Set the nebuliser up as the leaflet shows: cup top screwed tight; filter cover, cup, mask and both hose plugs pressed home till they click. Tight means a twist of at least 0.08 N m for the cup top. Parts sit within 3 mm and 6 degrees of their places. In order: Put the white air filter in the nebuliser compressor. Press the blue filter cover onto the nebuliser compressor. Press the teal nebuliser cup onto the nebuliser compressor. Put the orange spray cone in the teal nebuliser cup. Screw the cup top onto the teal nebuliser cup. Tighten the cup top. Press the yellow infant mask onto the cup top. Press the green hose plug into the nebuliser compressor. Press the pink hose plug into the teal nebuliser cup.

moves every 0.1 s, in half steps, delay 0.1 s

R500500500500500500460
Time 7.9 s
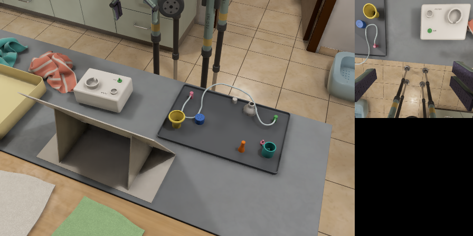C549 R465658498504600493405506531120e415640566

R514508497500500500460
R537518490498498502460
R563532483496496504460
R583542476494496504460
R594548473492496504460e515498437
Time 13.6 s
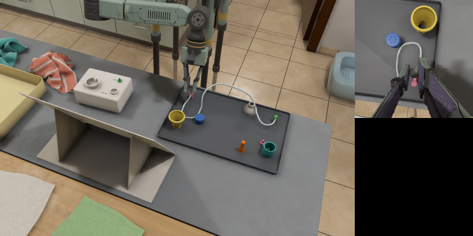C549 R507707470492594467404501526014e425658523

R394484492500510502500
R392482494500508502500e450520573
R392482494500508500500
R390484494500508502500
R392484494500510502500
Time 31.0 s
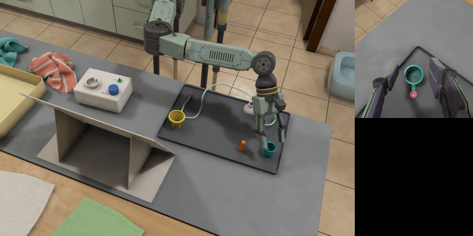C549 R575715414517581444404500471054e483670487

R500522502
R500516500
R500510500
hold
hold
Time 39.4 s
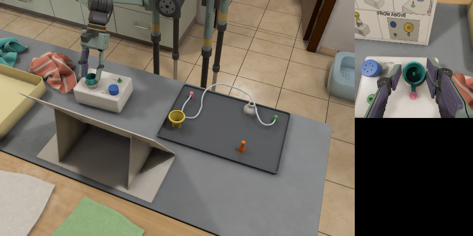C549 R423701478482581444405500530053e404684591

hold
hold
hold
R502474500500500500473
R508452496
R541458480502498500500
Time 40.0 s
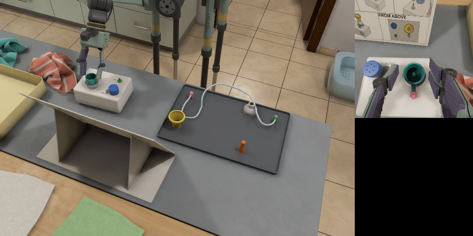C549 R424696477482581444405500530050e404681590

R578476464504494498500
R599490453504488498500
R599496453504486498500e503470412
R601500453506484498500e507474406
R601502455506484498500e513474407
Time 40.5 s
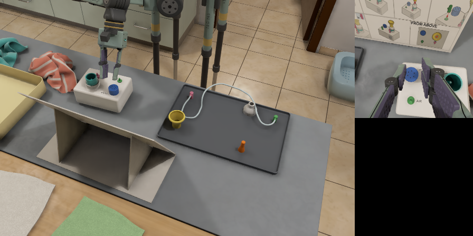C549 R448693466489583446402500520027e404671568

R600504455506484498500e519476405
R599506455506484498500
R601506453506484498500
R601506453506484500500
R599506455506484500500
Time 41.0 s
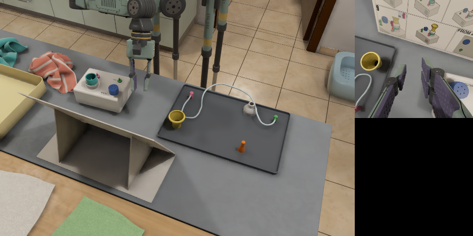C549 R474694454497587450400500506027e412664543

R597508455504484498500
R597508455504486498500
R599508455506486500500
R600508455506484500500
R597510455504484500500e564502423
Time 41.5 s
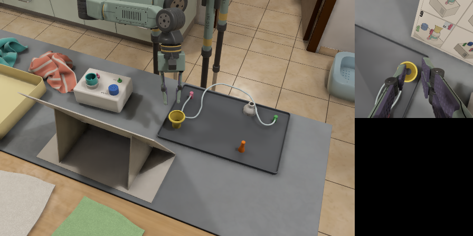C549 R501696442503590456400500492027e427660520

R597510455504484500500
R599510455504484500500
R599512455506484500500
R597512455506484500500
R595514455504484500500
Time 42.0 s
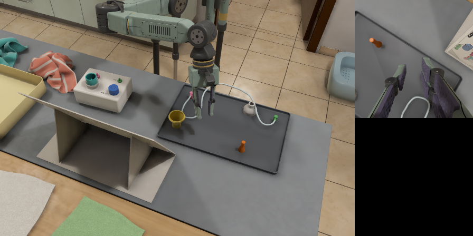C549 R527699430508592462402500478027e447661501

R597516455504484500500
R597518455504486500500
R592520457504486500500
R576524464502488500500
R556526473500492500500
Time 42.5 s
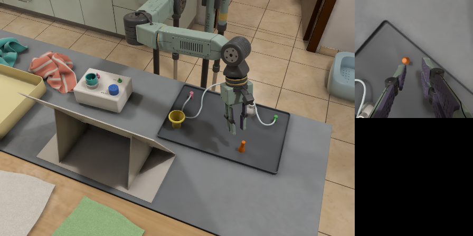C549 R551704419512594468406500465027e472663490

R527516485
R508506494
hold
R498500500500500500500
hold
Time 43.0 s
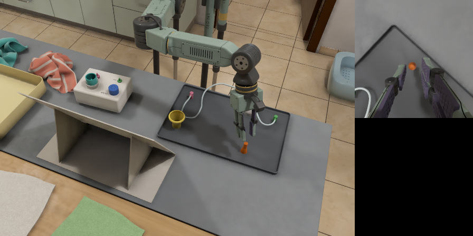C549 R555707417512594468407500464027e475664489

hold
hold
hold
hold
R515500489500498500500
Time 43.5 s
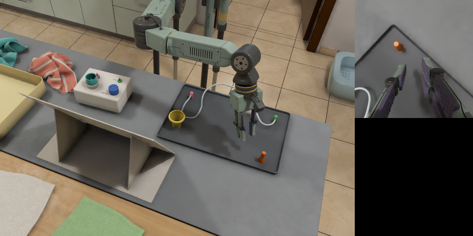C549 R555707417512594468407500464027e475664489

R533500476
R552500465500496500500
R558500459500492500500
R552500463
R540500472498496500500
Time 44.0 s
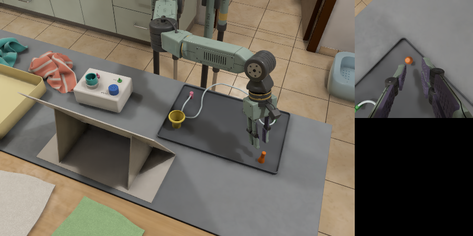C549 R567707408514594470408501460027e493665487

R523498485
hold
hold
hold
R500514498
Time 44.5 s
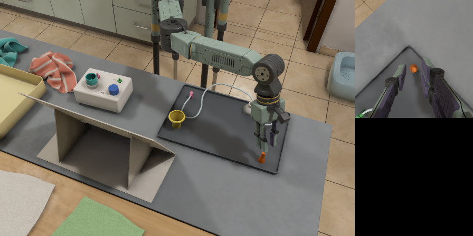C549 R569706407514594469409500459027e497666487

R502528498
R502534498
R500532498
R498528500
R498522500
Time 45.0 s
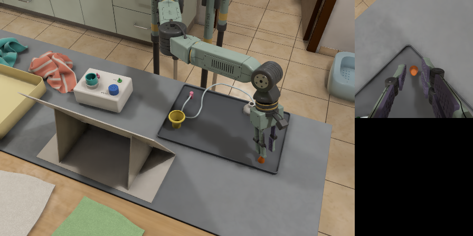C549 R570714406514594469409500459027e496669486

R500516500
R500510500
hold
R500502500
R500500500500500500473
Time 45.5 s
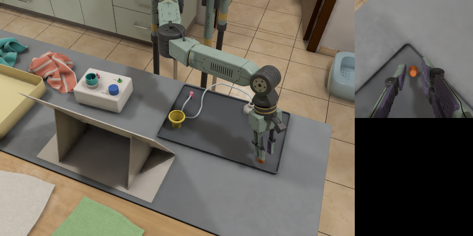C549 R570717406514594469409500459027e495670486

hold
hold
hold
hold
hold
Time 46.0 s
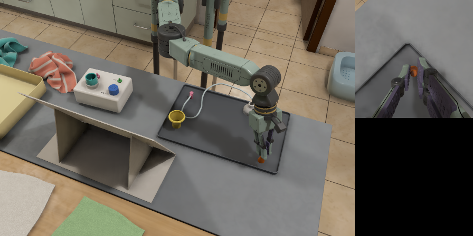C549 R570717406514594469409500459012e495670486

hold
hold
R490480505
R473460513500502500500
R444454527500508500500
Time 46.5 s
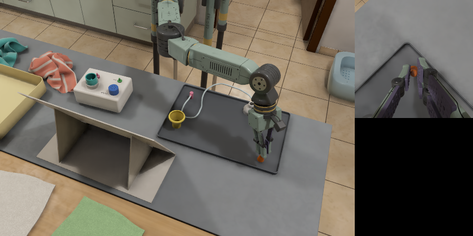C549 R567713407514594468409500460012e492668487

R418462540500514500500e405484511
R403470545502518500500e395484518
R399472547502522500500e399484525
R399474549502522500500e406480529
R399476549504522500500
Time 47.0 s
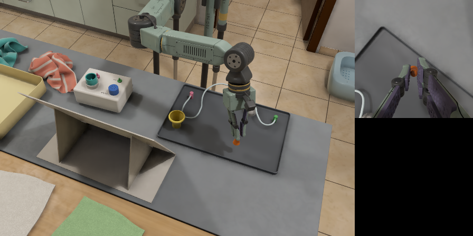C549 R543704419509593466403500475012e466663492

R399478547504522500500
R399478547502522500500
R397478549502522502500
R401478549502522500500
R399478549502522500500
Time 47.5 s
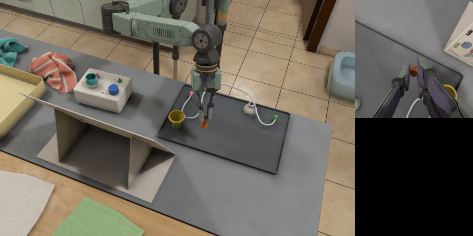C549 R517698431502594465400500495012e444659505

R397480549502522500500
R397480547502522500500
R399480547502522500500e439498563
R401482547502522502500
R399482549502522502500
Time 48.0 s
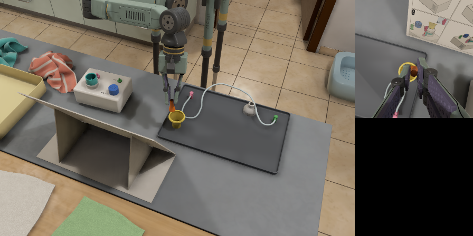C549 R490692444495594465401500514012e426657522

R397482549502522500500
R397482549502522500500
R397484547502522500500
R397484549502522500500e462506576
R399484549502522500500e466510574
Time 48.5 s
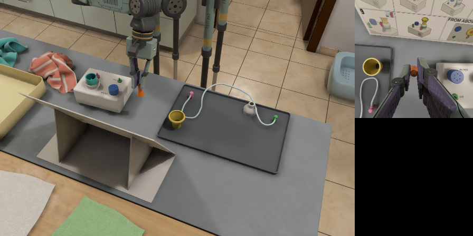C549 R463688457489594468406500534012e414657543

R401486547500520500500
R397486549500522500500
R397486549502522500500
R397490549502522502500
R401494547500520502500e490496576
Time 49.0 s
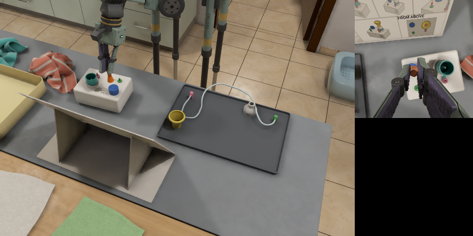C549 R437684470483594471414500551012e408659563

R416500540500516500500e498484572
R438506531500510500500
R467512516
R488512505
hold
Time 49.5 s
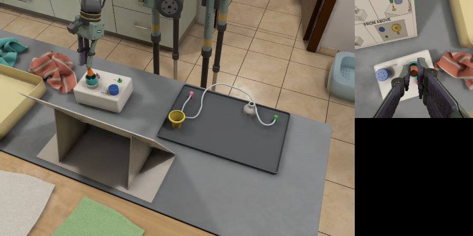C549 R423686477481594472418500558012e407658574

hold
hold
R500512498504500500500
R500522496508500500500
R500522496
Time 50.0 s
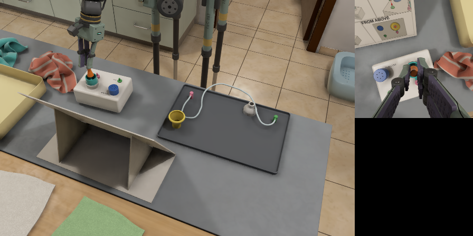C549 R423688476480595474418499558012e407658573

R500514500
R500508502
R500508500
hold
hold
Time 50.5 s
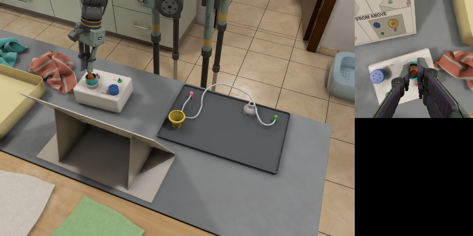C549 R423691476480595475418498558012e407659573

hold
R500512500
R500526500
R500528500
R500518500
hold
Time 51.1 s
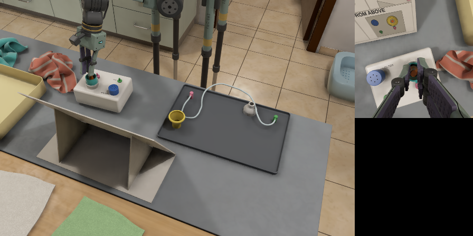C549 R423695476480595475418498558012e406662573

R500504500500500498515
hold
R500500500
hold
hold
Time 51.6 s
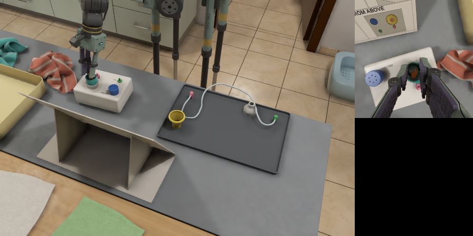C549 R423696476481595475418499558027e406662574

hold
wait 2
R504478500500500500510
R514458499500498500500
R540458496502488500500
R567472491502476498500
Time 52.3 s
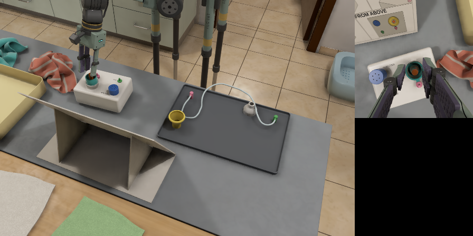C549 R425691476481595475418499557037e407658572

R581486490504468498500
R583494492504464498500
R583500492506462498500
R587502491506460496500
R585504490506462498500
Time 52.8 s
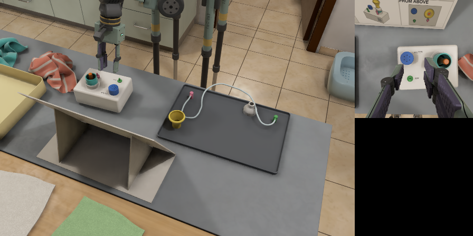C549 R446688474490596475404498528037e409657562

R583504490504462498500
R585506490504460498500e511508444
R585508490506460498500e513510439
R585508492506462498500
R585508492506462498500
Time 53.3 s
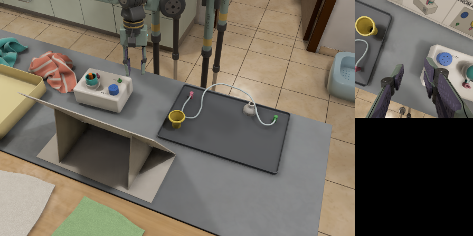C549 R469689471500598478400498493037e412658547

R585508492506462500500
R585510490506460500500
R585510492504460500500
R581510492504462500500
R585512492504462502500
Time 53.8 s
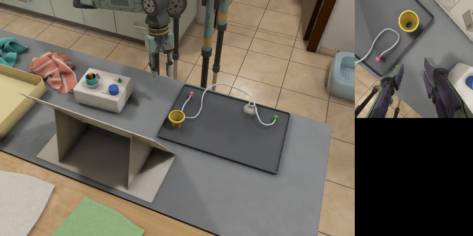C549 R491692469506598484409499458037e420658530

R585512490504462502500
R585512490504462502500
R583512492504462502500
R585512492504460502500e560508435
R581512492504462504500
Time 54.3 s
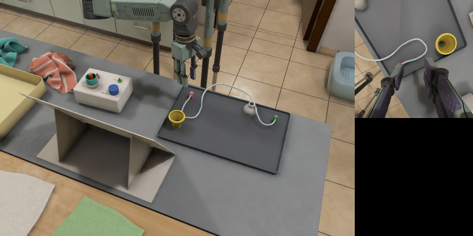C549 R513695467508599491429499429037e434658513

R583514492504460504500
R583514490502460504500
R583516490502462502500
R583516492502462502500
R583516492502462504500
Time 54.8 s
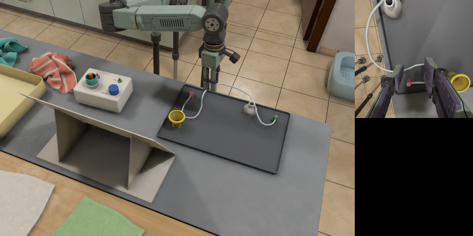C549 R535699465506600497459500409037e452659499

R583516492500462504500
R583518492500462504500
R581520490500460504500
R579522490500462506500
R571524492500466504500
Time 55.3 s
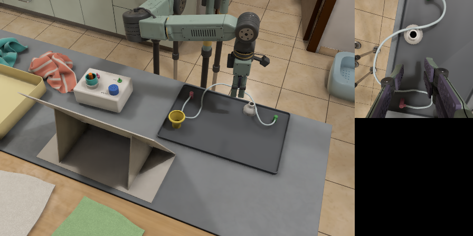C549 R557704462502600500494500400037e474661491

R556524495500474502500
R540522496498482502500
R520512497498492500500
hold
hold
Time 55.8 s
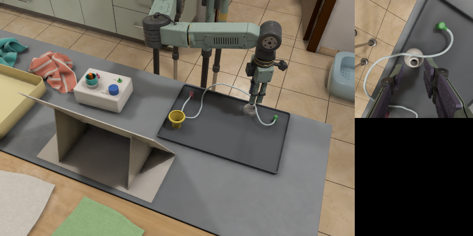C549 R568709461500600500511500401037e483663488

hold
R500514500
R500528502
R500534502
R502532500
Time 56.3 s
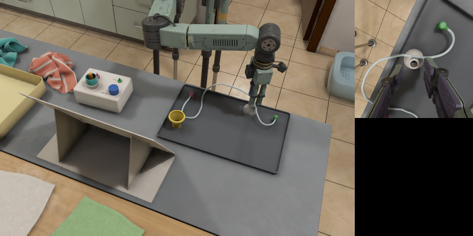C549 R568713461500600500511500401037e482665488

R500528498
R500524500
R500514500
R500508500
hold
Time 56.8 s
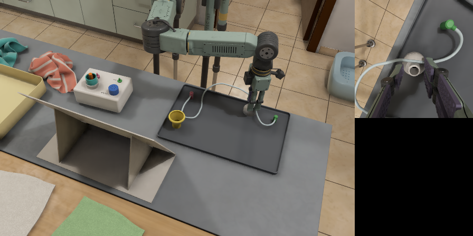C549 R568718461500600500511500401037e482667488

hold
R500500500500500500463
hold
hold
hold
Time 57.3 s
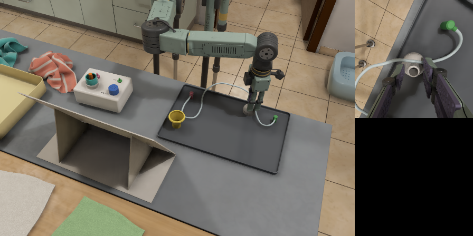C549 R568719461500600500511500401027e482667488

hold
hold
hold
hold
hold
